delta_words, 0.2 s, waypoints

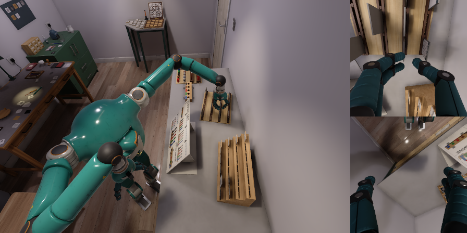R -232 675 247, 0 100 0, 61 0 79, 126, tips 0 -75 146, 12 74 147, -12 74 147. L 255 906 846, 13 99 -4, 96 -14 -23, 14, tips 0 16 146, 12 -15 147, -12 -15 147. Base. Camera 1041, -6 76 65, 100 8 0

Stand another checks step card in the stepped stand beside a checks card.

R right 0 L right 6 down 35 away 66 tipaway 0 close 1t500500500i500500500m500500500 B500500500
